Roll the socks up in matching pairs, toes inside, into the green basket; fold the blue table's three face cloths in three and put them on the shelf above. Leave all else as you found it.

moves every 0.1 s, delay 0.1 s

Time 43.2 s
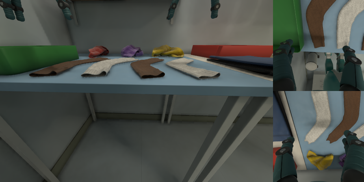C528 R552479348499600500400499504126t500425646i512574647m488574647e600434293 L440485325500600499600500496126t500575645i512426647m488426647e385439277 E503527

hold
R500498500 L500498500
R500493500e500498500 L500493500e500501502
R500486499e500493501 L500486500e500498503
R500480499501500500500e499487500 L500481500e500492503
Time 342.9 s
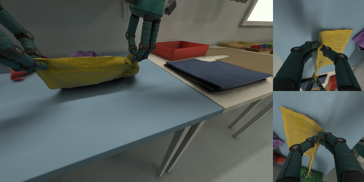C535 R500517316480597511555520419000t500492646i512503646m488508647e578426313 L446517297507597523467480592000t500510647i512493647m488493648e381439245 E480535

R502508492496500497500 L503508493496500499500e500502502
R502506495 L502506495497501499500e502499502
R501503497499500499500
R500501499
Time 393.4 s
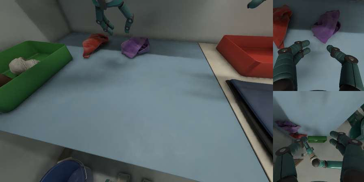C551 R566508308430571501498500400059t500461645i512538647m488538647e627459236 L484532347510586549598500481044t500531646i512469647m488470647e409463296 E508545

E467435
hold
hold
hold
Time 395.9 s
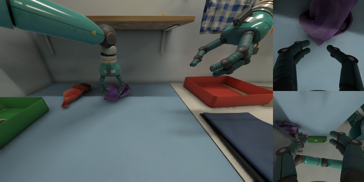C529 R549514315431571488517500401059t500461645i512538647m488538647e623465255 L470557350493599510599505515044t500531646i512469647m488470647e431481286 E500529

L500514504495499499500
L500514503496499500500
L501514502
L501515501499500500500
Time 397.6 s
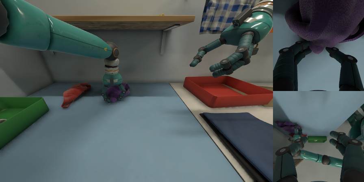C529 R549514315431571488517500401059t500461645i512538647m488538647e623465255 L471568352494600503599505516036t500527645i512473646m488475647e445489284 E500529

R500500500 L499502499t500496500i500505500m500506500
L498502499500500501500t500496500i500505500m500506500
Lt500496500i500504500m500506500
Lt500496500i500504500m500506499
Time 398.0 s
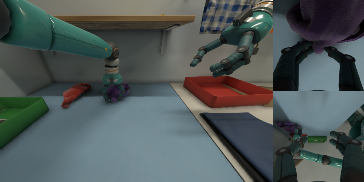C529 R549514315431571488517500401059t500461645i512538647m488538647e623465255 L470568351493600502599506516026t500522645i512478646m488482647e445489284 E500529

L498502499500500501500t500496500i500504500m500506499
Lt500496500i500504500m500505500
Lt500496500i500504500m500504500
L498502500499500501500t500496500i500504500m500504500
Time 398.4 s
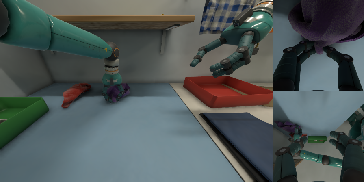C529 R549514315431571488517500401059t500461645i512538647m488538647e623465255 L470568351492600503598507516017t500518645i512481646m488488646e445489284 E500529

Lt500496500i500504500m500505500
L498501499t500496500i500504500
L498501499500500501500t500496500m500505500
Lt500496500i500503501m500505500
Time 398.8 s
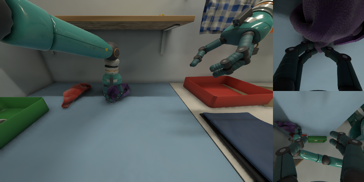C529 R549514315431571488517500401059t500461645i512538647m488538647e623465255 L469568351491600502598508516007t500513645i512487646m488493647e445489284 E500529

Lt500496500i500503501m500506500
L501502500t500495500i500504500m500506499
L501502500t500494500i500505500
Lt500499499i500505500m500504498
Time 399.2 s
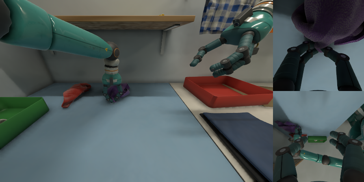C529 R549514315431571488517500401059t500461645i512538647m488538647e623465255 L469568351491600502598509516004t500512646i512488647m488494648e446489284 E500529

Li500506500m500504498
Li500507499
Lt500496499i500502499m500504498
Lt500492497i500503498m500506497
Lt500489496i500505497m500509496
Lt500488495i500507497m500510496
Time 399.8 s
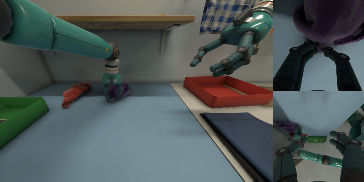C529 R549514315431571488517500401059t500461645i512538647m488538647e623465255 L469568351491600502598509516002t500512646i512491647m488495648e446489284 E500529

L500501499
L500500499
L500499499
L500497499
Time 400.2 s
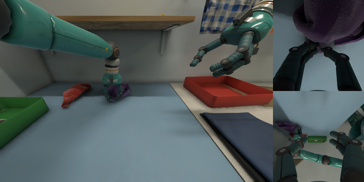C529 R549514315431571488517500401059t500461645i512538647m488538647e623465255 L469568351491600502598509516002t500512646i512492646m488495648e446489284 E500529

L500496499
L499496500
L500496500
L500495498502500500500
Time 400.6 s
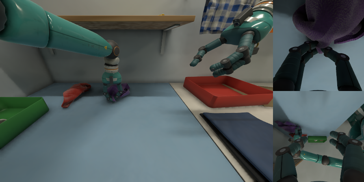C529 R549514315431571488517500401059t500461645i512538647m488538647e623465255 L469566351491600502598509516002t500512646i512492646m488495648e444488285 E500529

L500493496505501500500
L499490493508501499500
L500487491508502498500
L500486491508502498500
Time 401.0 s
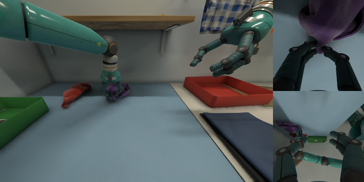C529 R549514315431571488517500401059t500461645i512538647m488538647e623465255 L469563349492599511599507515002t500512646i512492646m488495648e433485285 E500529

L501486491508502498500
L501486491507502499500
L501485491507502499500
L502486492507502499500
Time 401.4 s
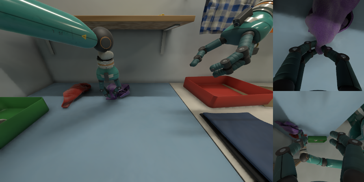C529 R549514315431571488517500401059t500461645i512538647m488538647e623465255 L469556345494597522599503513001t500512646i512492646m488495648e421479284 E500529

L502486492506502499500
L502486492506502499500
L502486492505502500500
L502487493504502500500
